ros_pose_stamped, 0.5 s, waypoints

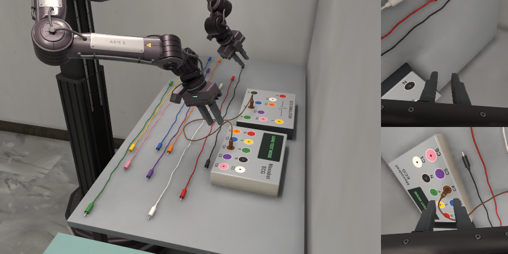R 534 -149 156, 43 14 -89, -89 19 -40, 29. L 458 342 156, 43 46 -77, 29 74 61, 22. Base. Camera 888 -1050 751, -37 76 -54, 90 43 0
right_pose: {position: {x: 0.5340, y: -0.1489, z: 0.1564}, orientation: {x: -0.629, y: 0.742, z: -0.088, w: 0.216}}
right_gripper: {position: 0.0295}
left_pose: {position: {x: 0.4577, y: 0.3419, z: 0.1562}, orientation: {x: 0.211, y: 0.917, z: 0.292, w: 0.169}}
left_gripper: {position: 0.0225}
base: {forward: 0.0000, left: 0.0000, turn_left: 0.000}

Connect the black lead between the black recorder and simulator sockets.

right_pose: {position: {x: 0.5115, y: -0.1481, z: 0.1094}, orientation: {x: -0.772, y: 0.604, z: -0.188, w: 0.063}}
left_pose: {position: {x: 0.4123, y: 0.4796, z: 0.1281}, orientation: {x: 0.402, y: 0.888, z: 0.217, w: -0.056}}
base: {forward: -0.0001, left: 0.0000, turn_left: 0.000}
